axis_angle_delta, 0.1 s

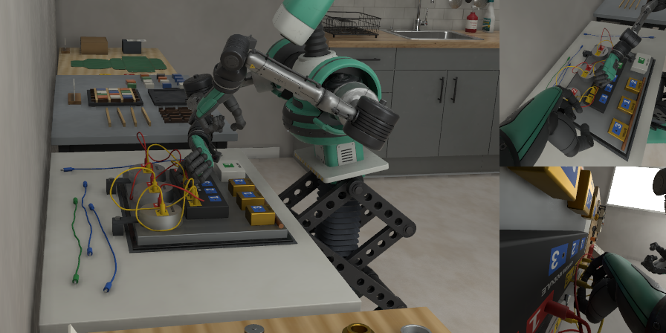R 469 185 86, 74 41 -54, -48 87 1, 1, tips 18 34 107, 19 56 108, 7 45 64, -10 43 57, -22 42 52. L 396 369 261, -42 -13 -90, -73 64 25, 12, tips 18 -28 106, 17 -66 108, 7 -43 74, -10 -41 66, -22 -39 60. Base. Camera 766 1971 680, -24 -93 -29, -97 24 4

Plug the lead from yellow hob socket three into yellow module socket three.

right position: -0.1 0.9 0.0; rotation: -0.47 -0.70 0.54 0.1; gripper: 0.0; thumb: 0.1 0.5 -0.2; index: 0.1 -0.5 -0.2; middle: 0.0 0.0 -0.1; little: 0.1 0.0 -0.1
left position: 0.0 0.0 0.0; gripper: 1.2; thumb: 0.0 0.0 0.0; index: 0.0 0.0 0.0; middle: 0.0 0.0 0.0; ring: 0.0 0.0 -0.1; little: 0.0 0.0 0.0
base: 0.0 0.0 0.0
